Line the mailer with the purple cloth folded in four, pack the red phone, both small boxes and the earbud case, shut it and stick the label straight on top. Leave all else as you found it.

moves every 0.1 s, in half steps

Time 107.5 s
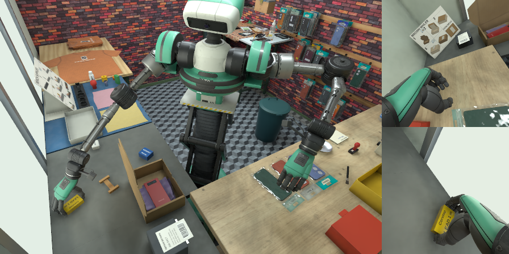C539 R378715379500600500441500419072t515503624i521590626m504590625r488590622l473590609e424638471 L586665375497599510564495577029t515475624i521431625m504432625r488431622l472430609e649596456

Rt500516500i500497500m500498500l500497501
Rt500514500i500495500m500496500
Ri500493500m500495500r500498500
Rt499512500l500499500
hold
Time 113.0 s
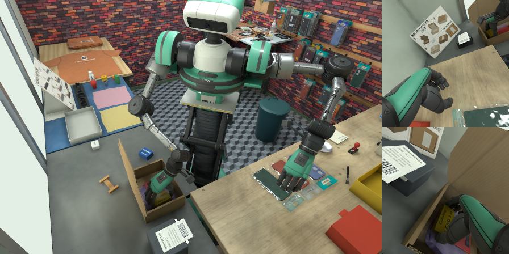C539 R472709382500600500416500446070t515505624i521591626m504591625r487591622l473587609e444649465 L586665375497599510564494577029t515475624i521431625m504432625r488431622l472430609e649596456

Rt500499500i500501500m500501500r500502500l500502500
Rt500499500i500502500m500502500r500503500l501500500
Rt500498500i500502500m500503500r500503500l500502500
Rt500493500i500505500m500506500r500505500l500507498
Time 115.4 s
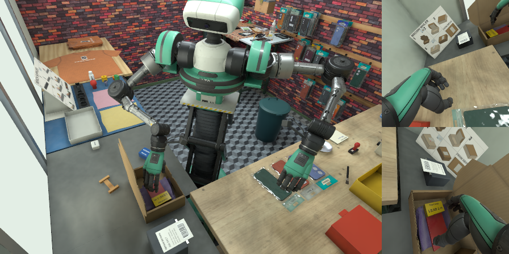C539 R469694396502600502478502402085t515497624i521596625m503597625r487596622l473594607e417639484 L586665375497599510564495577029t515475624i521431625m504432625r488431622l472430609e648596456

R484496544501464498500e460466545
R481496547501464498500e460460547
R480496551500464497500
R478498554500464497500
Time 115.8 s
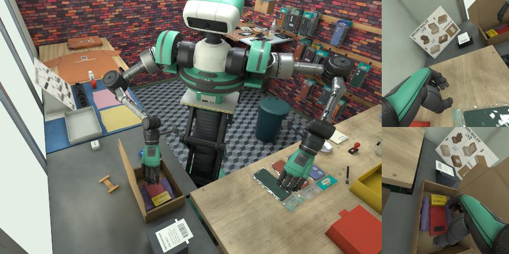C539 R466693406502600502505502400085t515497624i521596625m503597625r487596622l473594607e409631495 L586665375497599510564495577029t515475624i521431625m504432625r488431622l472430609e648596456

R475498557501464498500
R474498562500464500500
R473498563498464499500
R470500566500464497500
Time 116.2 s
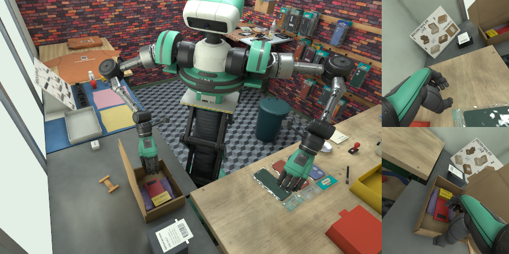C539 R460693419502600502531501405085t515497624i521596625m503597625r487596622l473594607e403622508 L586665375497599510564495577029t515475624i521431625m504432625r488431622l472430609e648596456

R468500569501464498500
R466502571501464498500
R466502571500464500500
R466504571498464499500
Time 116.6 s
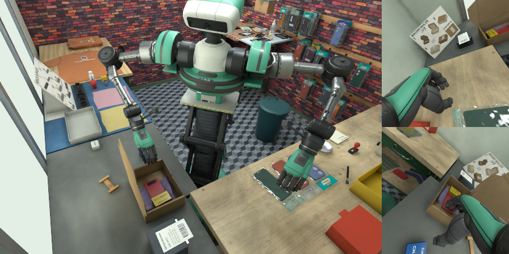C539 R453693434501600502555501416085t515497624i521596625m503597625r487596622l473594607e401611520 L586665375497599510564495577029t515475624i521431625m504432625r488431622l472430609e648596456

R466506571498462499500
R470508566500462500500
R473510561500464500500
R476514550499464502500
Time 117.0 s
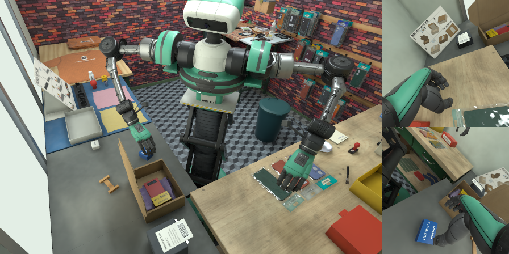C539 R447695448501600501574500433085t515497624i521596625m503597625r487596622l473594607e402603529 L586665375497599510564495577029t515475624i521431625m504432625r488431622l472430609e648596456

R481516539499464502500
R490512521500476500500
hold
R502500501
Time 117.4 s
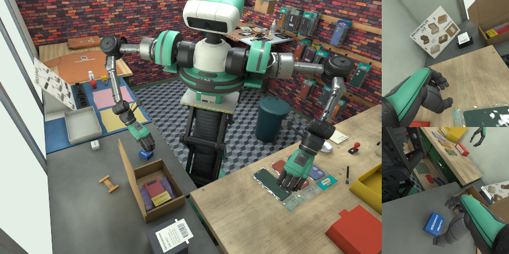C539 R444697453500600500585500447085t515497624i521596625m503597625r487596622l473594607e402603530 L586665375497599510564495577029t515475624i521431625m504432625r488431622l472430609e648596456

hold
R500506500t500501500l499503499
R499538502t500506501i500497500m501498500
R499570502t500501500i500499500m501499500
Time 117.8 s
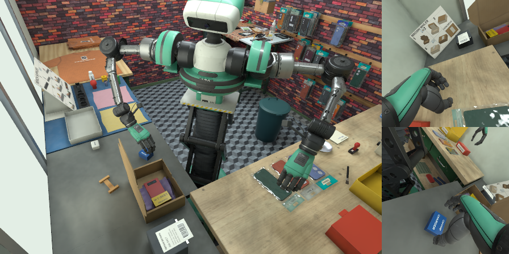C539 R444703454500600501585500447081t515500625i521595625m504596625r487596622l472596606e402604529 L586665375497599510564495577029t515475624i521431625m504432625r488431622l472430609e648596456

R499576502m500499500
R499564502
R500536500
R502512501
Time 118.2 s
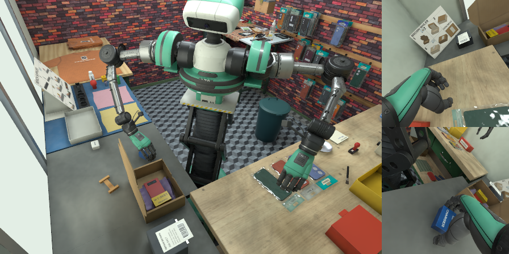C539 R444714453500600501585500447082t515498624i521595625m504596625r487596622l472597606e402611524 L586665375497599510564494577029t515475624i521431625m504432625r488431622l472430609e648596456

hold
Rt500503500i500497500m500497500r500498500l500498501
Rt500509500i500492500m500491500r500492500l501493503
Rt500512500i500488500m500488500r500488500l501489503
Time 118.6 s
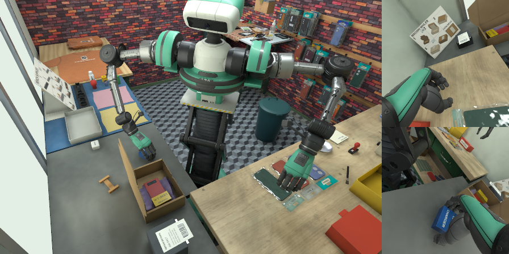C539 R444714454500600501585500447071t515503624i521590625m504590625r487592622l472593608e402611524 L586665375497599510564495577029t515475624i521431625m504432625r488431622l472430609e648596456

Rt500512500i500488500m500488500r500488500l500489502
Rt500511500i500489500m500488500r500488500l500489500
Rt500503500i500499500m500499500r500494500l500495500
Rt500507500i500499500
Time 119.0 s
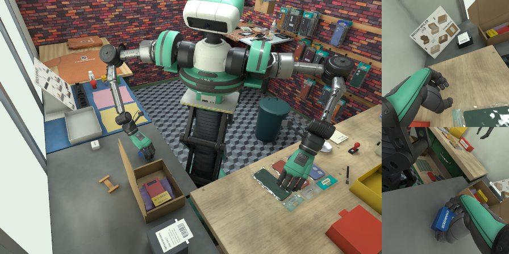C539 R444714454500600501585500447057t515509625i521582626m504582625r487580622l473581609e402611524 L586665375497599510564495577029t515475624i521431625m504432625r488431622l472430609e648596456

Rt500513499i500497500m500501500
Rt500512499m500499499
Rt500512499i500493500m500496500r501499500l500498500
Ri500492499m500495499
Rt499511499
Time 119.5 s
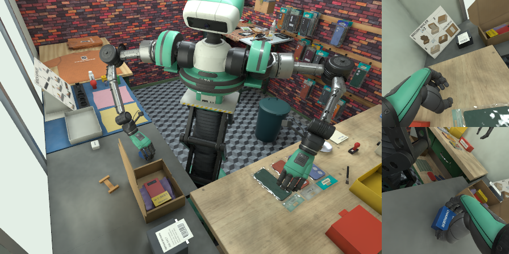C539 R444714454500600501585500447055t516512624i521582626m504582625r488582622l473579609e402611524 L586665375497599510564495577029t515475624i521431625m504432625r488431622l472430609e648596456

hold
R500494500m500497500
R501472496500504500500
R505446488500512500500
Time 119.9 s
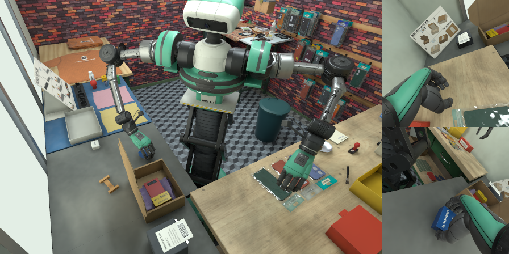C539 R444712453500600501584500446055t515512624i521582625m504582625r488582622l473579609e402610525 L586665375497599510564494577029t515475624i521431625m504432625r488431622l472430609e648596456

R513434472502522501500
R522434453503532503500
R529440435503538503500
R535446425503538503500
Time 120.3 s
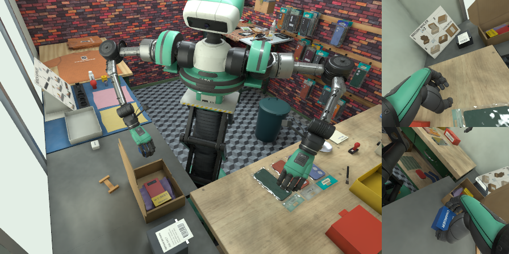C539 R448698444499600502571502430055t515512624i521582625m504582625r488582622l473579609e402607525 L586665375497599510564495577029t515475624i521431625m504432625r488431622l472430609e648596456

R536454420502538501500
R534462419500538503500
R533474423500538503500e501534440
R529482428500540503500
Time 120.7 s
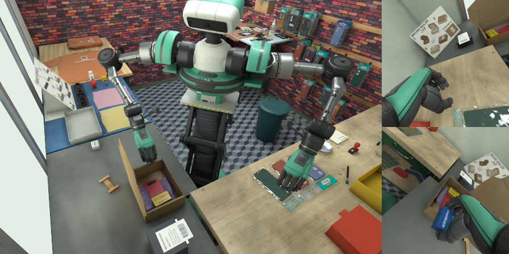C539 R456690428498600504550504413055t515512624i521582625m504582625r488582622l473579609e401614515 L586665375497599510564494577029t515475624i521431625m504432625r488431622l472430609e648596456

R526490435500540503500
R523496441499538502500
R518502450499538502500
R515506455499538502500
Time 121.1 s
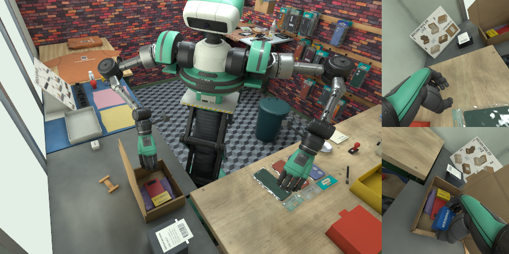C539 R460689415498600504524505403055t515512624i521582625m504582625r488582622l473579609e404622503 L586665375497599510564494577029t515475624i521431625m504432625r488431622l472430609e648596456

R515508460497538503500
R511510465497538503500
R510510469499538502500
R507510470499538502500
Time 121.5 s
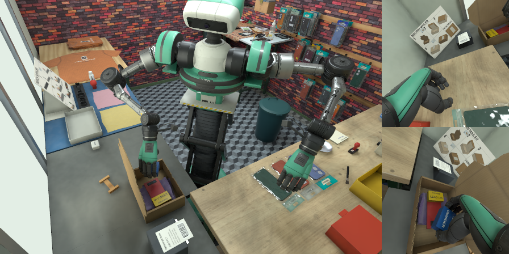C539 R463691407498600504496504400055t515512624i521582625m504582625r488582622l473579609e408630494 L586665375497599510564494577029t515475624i521431625m504432625r488431622l472430609e648596456

R508508472499536502500
R507506477499536502500
R505504478497538500500e526520467
R505502478496538502500
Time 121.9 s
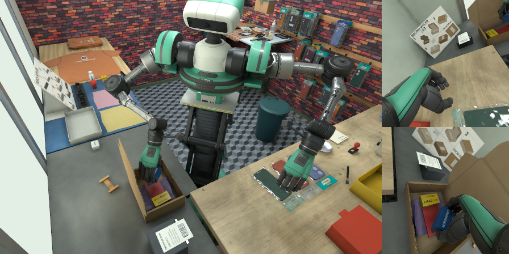C539 R464693402499600503469503405055t515512624i521582625m504582625r488582622l473579609e414636487 L586665375497599510564494577029t515475624i521431625m504432625r488431622l472430609e648596456

R505500478497536503500
R505500481499536502500
R504498483498536499500
R504498483497538500500
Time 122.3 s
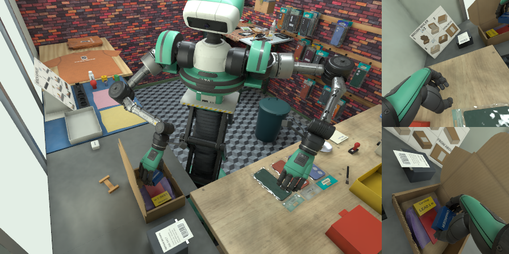C539 R465693397500600502444501417055t515512624i521582625m504582625r488582622l473579609e420640480 L586665375497599510564494577029t515475624i521431625m504432625r488431622l472430609e648596456

R504498485499538502500
R503498487499536502500
R503502490497536500500e530510473
R502510491497536500500
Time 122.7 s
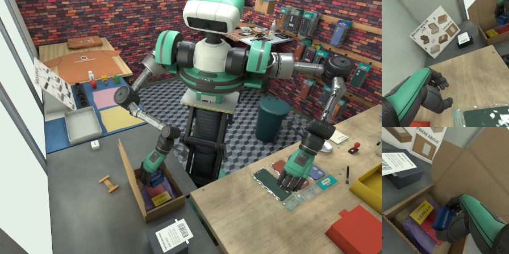C539 R466693395500600501424500435055t515512624i521582625m504582625r488582622l473579609e427643474 L586665375497599510564494577029t515475624i521431625m504432625r488431622l472430609e648596456

R502534494498526499500
R501556498500514500500
R500544500500506500500
hold
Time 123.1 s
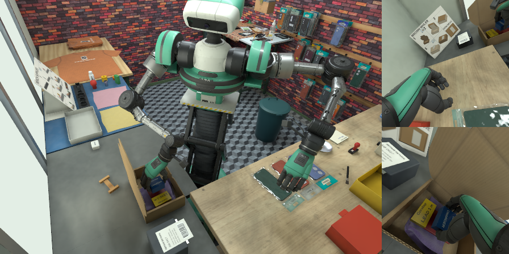C539 R466702394500600500416500446055t515512624i521582625m504582625r488582622l473579609e432647473 L586665375497599510564494577029t515475624i521431625m504432625r488431622l472430609e648596456

hold
hold
Rt501512499i500494500m501496500r499498499
R500504500
R501524498
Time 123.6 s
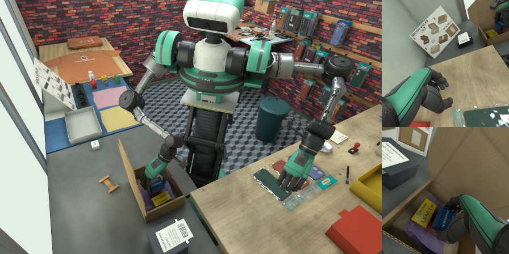C539 R466702394500600500416500446055t515512624i521582625m504582626r487582621l473579609e432647473 L586665375497599510564495577029t515475624i521431625m504432625r488431622l472430609e648596456

R501544498
R501534498
R500512500
R500500500
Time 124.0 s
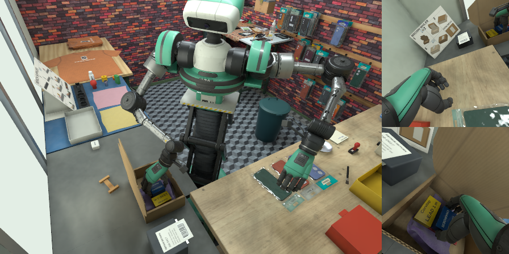C539 R466708393500600500416500446055t516512624i521582626m504582626r487582621l473579609e434649473 L586665375497599510564494577029t515475624i521431625m504432625r488431622l472430609e648596456

hold
Rt500509499i500495499m500498499r500499500
Rt500503500i500498500m500499500
Rt500499500i500501500m500501500r500501500l500501500
Rt500499500i500502500m500501500r500502500l500502500
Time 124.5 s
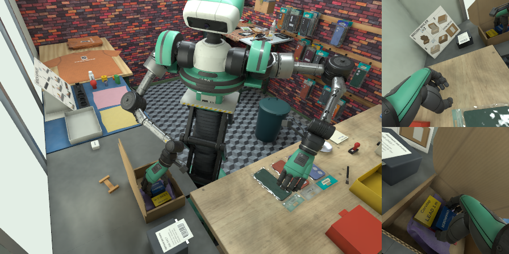C539 R466708393500600500416500446057t516510624i521583625m504582626r487582621l473579609e434649474 L586665375497599510564494577029t515475624i521431625m504432625r488431622l472430609e648596456

Rt500498500i500502500m500502500r500503500l500503500
Rt500498500i500503500m500503500r500503500l500503500
Rt500495500i500505500m500506500r500506500l500507500
Rm500505500l500508500
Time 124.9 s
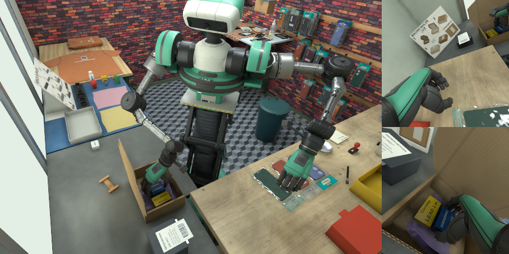C539 R466708393500600500416500446063t516508624i521586625m504586626r487586621l473584610e434649474 L586665375497599510564495577029t515475624i521431625m504432625r488431622l472430609e648596456

hold
Rr501501500l500503499
Rt499500500
hold
hold
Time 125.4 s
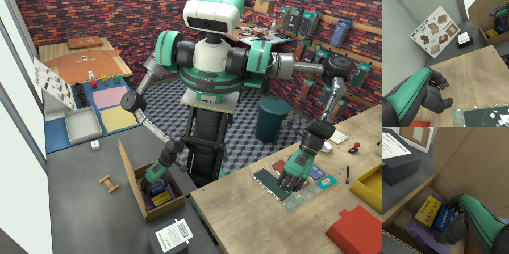C539 R466708393500600500416500446069t515505624i521589625m504589626r488589621l473588609e434649474 L586665375497599510564495577029t515475624i521431625m504432625r488431622l472430609e648596456

R500460503e487486494
R498426509500498500500
R489430532503490497500
R478458560505480494500
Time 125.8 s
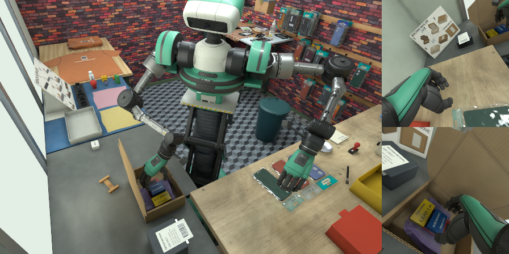C539 R465697396501600500418501443069t515505624i521589625m504589626r488589621l473588609e429646475 L586665375497599510564494577029t515475624i521431625m504432625r488431622l472430609e648596456

R468478578505474494500
R466484584503472497500
R463486584500472500500
R462486583499472502500e435446589
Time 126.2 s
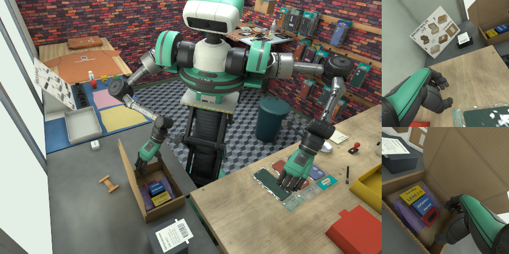C539 R459693413503600502430503428069t515505624i521589625m504589626r488589621l473588609e415640492 L586665375497599510564495577029t515475624i521431625m504432625r488431622l472430609e648596456

R462486583497470503500e441434592
R467488579497472503500
R480492551499484502500
hold
